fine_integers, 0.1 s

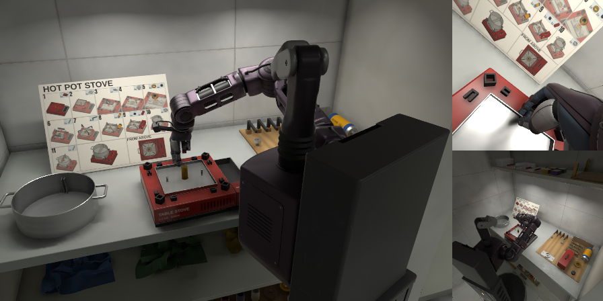R 532 -30 72, -23 11 -97, 90 -35 -25, 1, tips 13 31 105, 20 44 105, 6 45 104, -9 36 47, -18 36 43. Base. Camera -339 466 643, 69 -55 -47, -62 -79 1
53236,-3046,7184,-24094,-16444,1877,65,1272,3117,10454,2041,4388,10538,558,4497,10437,-868,3581,4695,-1849,3551,4257,0,0,0

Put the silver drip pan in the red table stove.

53222,-3033,7163,-24084,-16437,1894,1432,1273,2468,10403,1991,5342,10486,574,5347,10446,-868,3431,4895,-1799,3451,4457,6,-19,5
